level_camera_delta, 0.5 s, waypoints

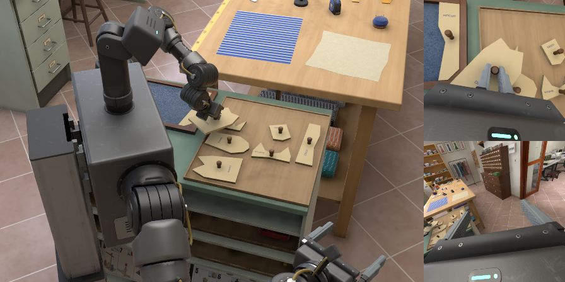R 275 838 672, 70 14 70, 71 -1 -71, 110. L 9 1198 1558, 33 79 52, 85 0 -53, 17. Base. Camera 2087, 0 65 76, 100 0 0

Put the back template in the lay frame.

R500501500 L365503606501440500483 B500500500
